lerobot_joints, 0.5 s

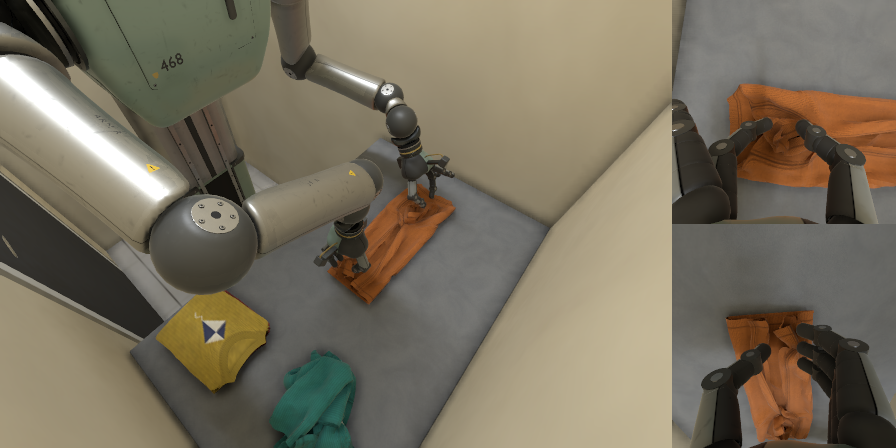R joints 73 -1 -114 88 -65 -16 -1, 380 56 82, -1 0 -100, -100 0 1, 29, tips 0 -24 145, 23 23 147, 0 23 146, -23 23 146. L joints -27 18 16 115 -38 -50 127, 417 360 79, 53 0 -85, 0 -100 0, 26, tips 0 23 145, 23 -103 129, 0 -21 146, -23 -103 129. Torso joints 907. Base. Camera 613 -236 785, -39 42 -82, 75 66 -2
{"right_j1.pos": 73.4, "right_j2.pos": -1.0, "right_j3.pos": -114.2, "right_j4.pos": 88.3, "right_j5.pos": -65.5, "right_j6.pos": -15.6, "right_j7.pos": -0.9, "right_grip.pos": 23, "right_thumb_x.pos": 0.0, "right_thumb_y.pos": -24.4, "right_thumb_z.pos": 145.1, "right_index_x.pos": 23.0, "right_index_y.pos": 22.8, "right_index_z.pos": 146.7, "right_middle_x.pos": 0.0, "right_middle_y.pos": 22.7, "right_middle_z.pos": 146.5, "right_ring_x.pos": -23.0, "right_ring_y.pos": 22.6, "right_ring_z.pos": 146.4, "left_j1.pos": -27.0, "left_j2.pos": 18.0, "left_j3.pos": 16.3, "left_j4.pos": 114.5, "left_j5.pos": -38.0, "left_j6.pos": -50.4, "left_j7.pos": 127.5, "left_grip.pos": 21, "left_thumb_x.pos": 0.0, "left_thumb_y.pos": 22.8, "left_thumb_z.pos": 144.7, "left_index_x.pos": 23.0, "left_index_y.pos": -102.6, "left_index_z.pos": 129.2, "left_middle_x.pos": 0.0, "left_middle_y.pos": -20.9, "left_middle_z.pos": 146.3, "left_ring_x.pos": -23.0, "left_ring_y.pos": -102.8, "left_ring_z.pos": 129.1, "t1.pos": 907.2, "forward.pos": 0.0, "left.pos": 0.0, "turn_left.pos": 0.0}

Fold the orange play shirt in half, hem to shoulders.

{"right_j1.pos": 73.4, "right_j2.pos": -0.9, "right_j3.pos": -114.2, "right_j4.pos": 88.3, "right_j5.pos": -65.5, "right_j6.pos": -15.7, "right_j7.pos": -0.8, "right_grip.pos": 24, "right_thumb_x.pos": 0.0, "right_thumb_y.pos": -25.7, "right_thumb_z.pos": 144.8, "right_index_x.pos": 23.0, "right_index_y.pos": 22.6, "right_index_z.pos": 147.2, "right_middle_x.pos": 0.0, "right_middle_y.pos": 23.4, "right_middle_z.pos": 146.4, "right_ring_x.pos": -23.0, "right_ring_y.pos": 22.5, "right_ring_z.pos": 146.5, "left_j1.pos": -20.8, "left_j2.pos": 18.1, "left_j3.pos": 14.4, "left_j4.pos": 108.8, "left_j5.pos": -41.7, "left_j6.pos": -54.3, "left_j7.pos": 129.5, "left_grip.pos": 14, "left_thumb_x.pos": 0.0, "left_thumb_y.pos": 18.9, "left_thumb_z.pos": 144.7, "left_index_x.pos": 23.0, "left_index_y.pos": -102.6, "left_index_z.pos": 129.4, "left_middle_x.pos": 0.0, "left_middle_y.pos": -16.5, "left_middle_z.pos": 146.3, "left_ring_x.pos": -23.0, "left_ring_y.pos": -102.5, "left_ring_z.pos": 129.4, "t1.pos": 907.2, "forward.pos": 0.3, "left.pos": 0.0, "turn_left.pos": 0.0}
